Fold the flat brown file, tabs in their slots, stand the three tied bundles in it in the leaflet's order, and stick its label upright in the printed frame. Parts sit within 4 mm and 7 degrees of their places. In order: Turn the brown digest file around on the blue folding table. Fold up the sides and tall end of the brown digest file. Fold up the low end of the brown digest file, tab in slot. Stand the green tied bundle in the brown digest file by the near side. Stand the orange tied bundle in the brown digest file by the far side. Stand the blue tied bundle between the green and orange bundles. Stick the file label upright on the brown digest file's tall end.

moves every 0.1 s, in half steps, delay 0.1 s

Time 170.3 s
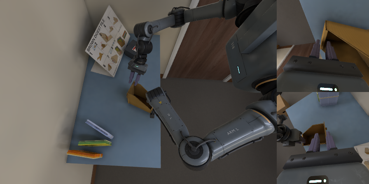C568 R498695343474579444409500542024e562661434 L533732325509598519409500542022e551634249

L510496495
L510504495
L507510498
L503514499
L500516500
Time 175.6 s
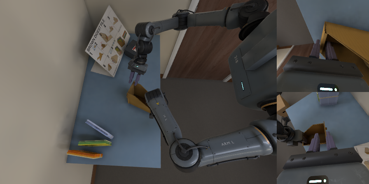C568 R498695344473578444409500543024e568660429 L533738325509598519409500542022e544640248

R517490552492520504504e542494566 L501500496500504500478
R524488571490524505500 L504500499
R525488573490528505506 L503500499500502500500
R522490562492524504500 L499502489500506500500
R512492554494522504506 L498502480500510500500
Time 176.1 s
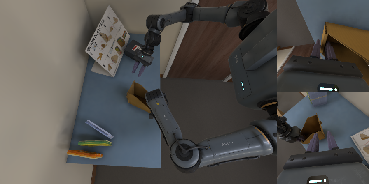C568 R504692361459573446421500561030e583661447 L533738324510598519411500546009e544640247

R488502557494526506500 L497500472500516500500
R467514565494532506505 L498498468500520500500
R457520568494534506500 L497498470500520500500
R457520570494534506505 L493498470500520500500
R458520571496536507500 L493498468500520500500
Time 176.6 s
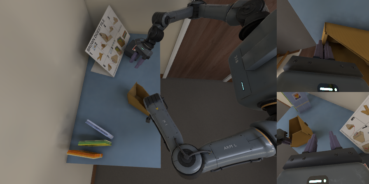C568 R496696378440568457442500581046e595662454 L532738316513598517420500561008e545637243

R458520571495536509504 L495500469500520500500
R458522571497536510500 L495500469500520500500
R460522573498536508505 L491500468500520500500
R459522575497536510500 L491500463500522500500
R462522578497534510506 L489500461500526500500
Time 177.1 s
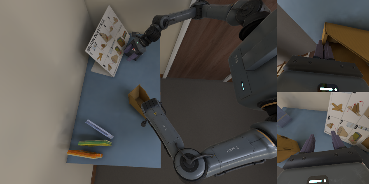C568 R484701399424561478473500596055e602664456 L530738307516598514434500575008e546634239

R469526583499534508500 L489500456500530500500
R474526586499532508506 L485498455500532500500
R483528587500528506500 L484498453500534500500
R488528591500526506507 L482500450500534500500e497478497
R493532594500526506500 L482500452500534500500
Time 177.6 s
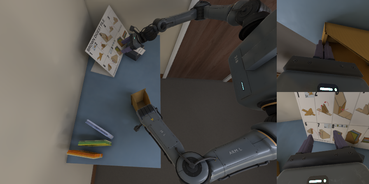C568 R478709423417556501501500600074e606666456 L526738294520598508461500592008e546630236

R494534599500526506508e517510499 L481500456499534502500
R497536602502524507500 L481500460499532502500
R500534599502522507506 L484500465500530500500
R500528584501518504500 L487504475500522500500
R499522567501514503506 L491508482500514500500
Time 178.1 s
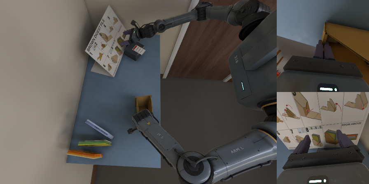C568 R478718450416551519522500597088e609667457 L521738284521598503489500599008e545626237

R499518548501512503500 L496508492
R502514534501508503500 L501512496498502499518
R503508518500504500500
hold
hold
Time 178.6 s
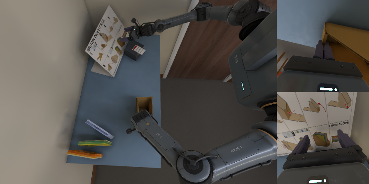C568 R478721458417550525528500596094e609668456 L520738283521598502492500600008e545626237

R500500500
hold
hold
hold
hold
hold
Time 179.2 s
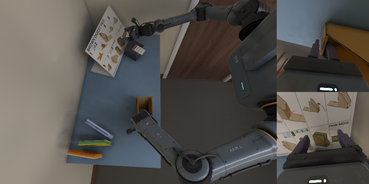C568 R478721458417550525528500596094e609668456 L521740283521598502492500600026e545627238

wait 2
R486508504 L500482500
R474514509 L500462500
R468516509 L497442495
R472516510 L498430493
R477514507 L501434490
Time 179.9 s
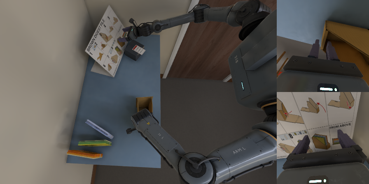C568 R471725460417550524528500596094e603670452 L520728282521598502492500600026e546620234

R482510505 L500440485500500500500
R488508505 L488436484500500506500e514458477
R491506503 L471430480500500515503e517450474
R492504499500498500500 L452426480499500523500
R491502495 L437424482497500528505
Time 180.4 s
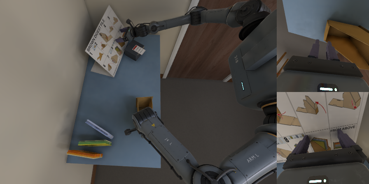C568 R468726461417550524528500596094e600670450 L516711278512599501492500600026e550608226

R489502490500496500500 L428428481496500532500
R485502487500496500500 L426434481497502535500
R481500486500494500500 L431450480497502535500
R480500483500494500500 L435464481496500532500
R481500486500494500500 L438476484497500530500
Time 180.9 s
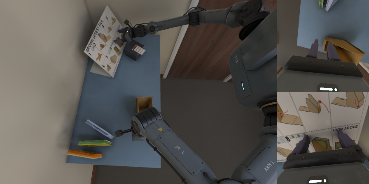C568 R464727458416550521524500597094e596670448 L497694273481598499493500600031e555601221

R480500483500492500500 L438482484498500531503e510494489
R478500484500492500500 L437488482498502531500
R478500483500494500500 L435490481498502533500
R478500483500494500500 L433494481498500533500
R480500483500494500500 L434494483498500533503
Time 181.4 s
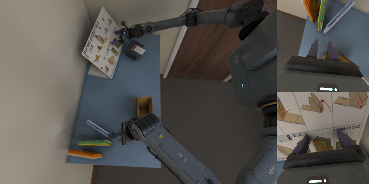C568 R458727453415550515517500598094e590670444 L477690268450587497494500600034e557602218

R480500485500494500500 L432494482497500535500
R480500485500492500500 L435494481498500533500
R483500486 L440494483498502531500e502512494
R485500489500496500500 L450496486498502527500
R489500490498496499500 L471496493499500516500
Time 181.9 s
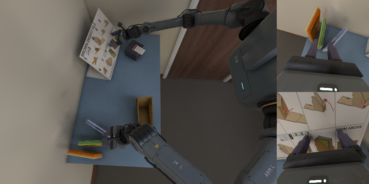C568 R453726450414550511513499599094e585669441 L461688264429570496494500600035e557606217

R490500493498496499500
hold
hold
R507498498
R515494499
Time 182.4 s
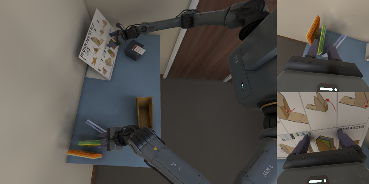C568 R452726448414550509510500599094e585669441 L459688263426567496494500600035e557606217

R525486500
R534478498
R540476498
R539478496
R524488497
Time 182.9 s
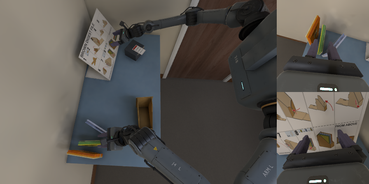C568 R461721448414550509511500599094e595668449 L459688263426567496494500600035e557606217

R507496498
hold
hold
hold
hold
hold
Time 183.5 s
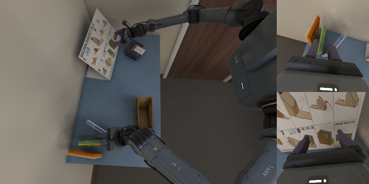C568 R462720447414550509510500599094e596668450 L459688263426567496494500600035e557606217

L477512499500502500500
L455526496500504500500
L449532496500504500500
L453532497500504500500
L463534497
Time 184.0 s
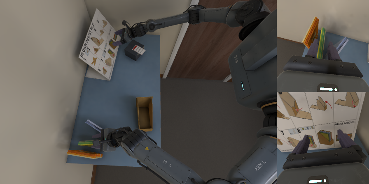C568 R462720447414550509510500599094e596668450 L448694263426567498497500600035e552611222

L473532498
L482526498
L490520499
L494512500
hold
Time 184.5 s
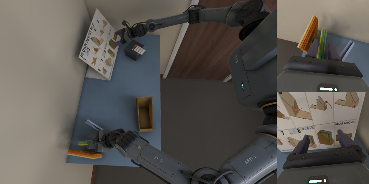C568 R462720447414550509510500599094e596668450 L444701263426567498497500600035e550616227

hold
L501498498500500500465
hold
hold
hold
hold
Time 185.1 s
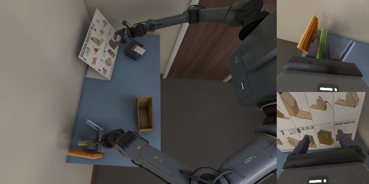C568 R462720447414550509510500599094e596668450 L444701262426567498497500600022e550616226

hold
hold
hold
R518492497493508502493e522510505 L504486499
R538484493486516504486 L514468496
R554482490481522507500 L530448491
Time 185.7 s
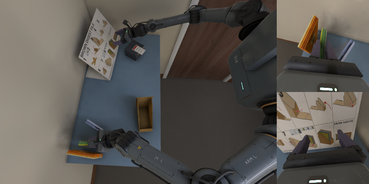C568 R468718446414549513518507598094e601670452 L446696262426568498497500600021e551614225

R556476489479526508480 L548442488e534460454
R561476488477526507500 L564448485499502502500e545462445
R561476488476526509492 L574460484499504502500e554482436
R559480487476526509500 L576472486500514500500
R555482486476526509494 L566476492502524501500
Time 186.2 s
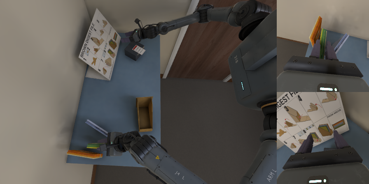C568 R483712443414547522539529588069e616671456 L463686258426567501502500600021e564607209

R551484485477526512500 L557480493502528501500e568516438
R550488482477526512495 L554480494500530500500
R548496480477524512500 L552484494499532502500
R542498480477524514496 L547484496501534503500
R540502479477524514500 L544488500502534501500
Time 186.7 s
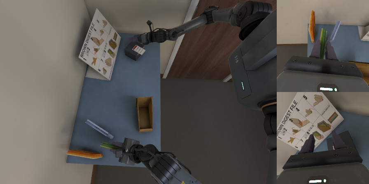C568 R497709438416543532553552567054e625674454 L479682256430567523531500595021e582610194

R539504477476522515496 L542486501499532502500
R536506478476522515500 L538488500499530502500
R536508480476522515497 L536490499500528500500
R534508479476522517500 L534490498500528500500
R535510477476522517496 L534490500501528503500
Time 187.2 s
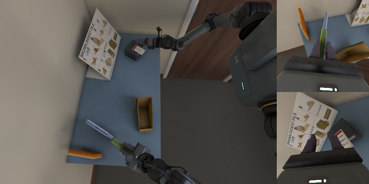C568 R508711432417539540555573541047e631681447 L489679256439568542557500582021e594613189

R535512477476520517500 L534490500501528503500
R534512479476520517496 L533492502500528500500
R533510481477520518500 L531494502500528500500
R532512479477520520496 L531496502500530500500
R532512479475520519500 L535498503500532500500
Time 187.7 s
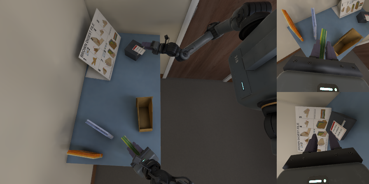C568 R518714426419535547545588512035e636690436 L499678257453567558577499563021e599614187

R532514479477518520496 L536498505499534502500
R529512482479516519500 L536498507499536502500
R528512484480516517495 L536498507500536500500
R522508484482514515500 L533496508500536500500
R517508487488510511500 L532496512500536500500
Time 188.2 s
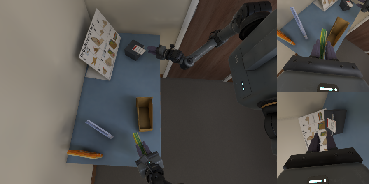C568 R526717421421532553529595487026e642694426 L509678259475567570594500534021e598614187

R511504493494506506500 L528498517500536500500
R505502497496502505500 L527498521502534501500
L518498523502522501500
R500500500 L510500522500512500500
L504498514
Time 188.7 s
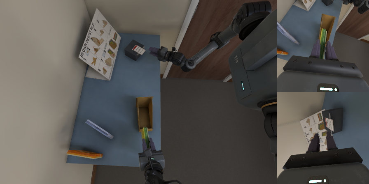C568 R528718420421530553525595483026e643695424 L515678264494567574600500509021e592611190

hold
hold
hold
hold
L498498512
L496500526
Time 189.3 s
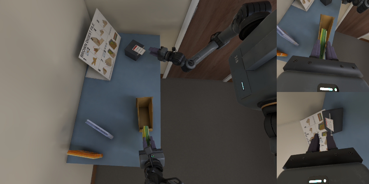C568 R528718420421531553525595483026e643695424 L515678266494567574600500508021e591611190

L496500539
L495498547
L493498561
L491500573
L490500583
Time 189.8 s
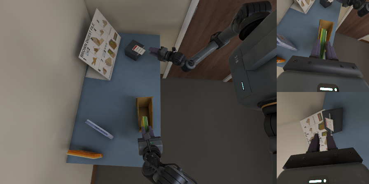C568 R528718420421531554525595483026e643695424 L514679281494567574600500508021e584611193

L493500586e453490529
L494500584
L492500577
L492498563
L494498544
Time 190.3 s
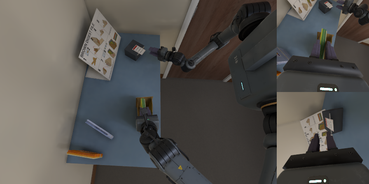C568 R527718420421530554525595483026e643696424 L512680305494567574600500508021e571610202

L497496522
L500498506
hold
hold
hold
L497514497
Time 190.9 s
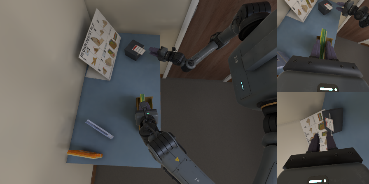C568 R527718420421530553525595483026e643695424 L512680307494567574600500508021e569610204

L494532498
L496544499
L494546498
L494546498
L496542499
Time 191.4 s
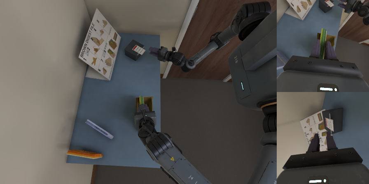C568 R528718420421531553525595483026e643695424 L511690306494567574600500508021e566615206

L498534499
L498528499e491504508
L498522499
L500518500500502500510
L501510498500502500508
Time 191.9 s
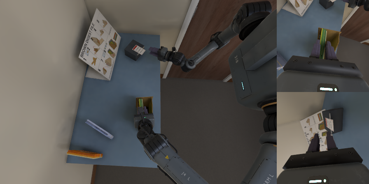C568 R527718420421531553525595483026e643695424 L510699307494567574600500508021e564618208

hold
hold
hold
hold
hold
hold
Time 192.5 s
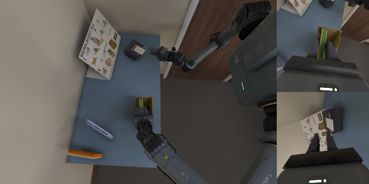C568 R527718420421531553525595483026e643695424 L510700306494567574600500507029e564618208

L500468500
L498442499500498500503
L485456489500490500500
L474484477500484500500
L466496468500478500500
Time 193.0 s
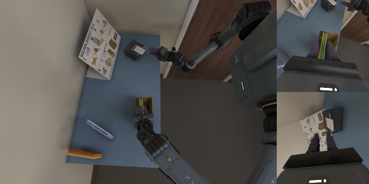C568 R527718420421530553525595483026e643695424 L506691303488567573599500516032e567615205

L459498464500474500500
L451496457500470500500
L446496451500466500500
L445498449500466500500
L443498448500466500500
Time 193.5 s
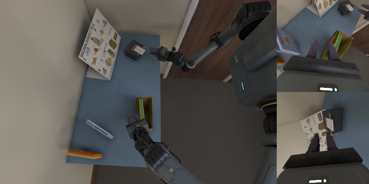C568 R527718420421531553525595483026e643695424 L492691290467567567589500545032e572616201

L443496448502464501500
L446496447501464503500
Re500502500 L446498447499464502500e503496499
L443496448500464500500
L443496448500464500500
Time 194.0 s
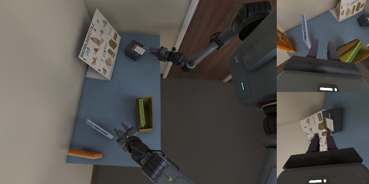C568 R527718420421530553525595483026e643695424 L478690277447566554571500570032e573616200

L445498449500464500503
L445496449499466502500
L446496447499466502500
L446496447500464500500
L446496447500464500500
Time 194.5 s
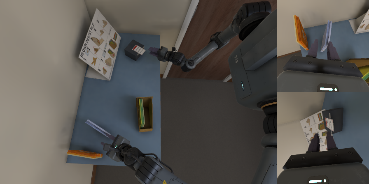C568 R527718420421530553525595483026e643695424 L462689262432566533544500590035e570617202

L446496447499464502500
L448498447499466502500
L455496458500470500500
L466498468500476500500
L474498475500482500500
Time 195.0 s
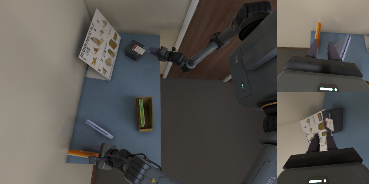C568 R527718420421530553525595483026e643695424 L449688250425565512516499599035e564618207

L481500481500488500500
L489498488497494501500
Le495492503
L502500501500500500500
hold
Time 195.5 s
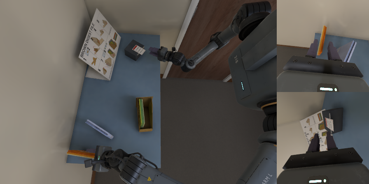C568 R527718420421530553525595483026e643695424 L447688247425565507510500600035e563617209

hold
hold
L476512503500504500500
L453524504500508500500
L446530506500510500500
L450534505500510500500
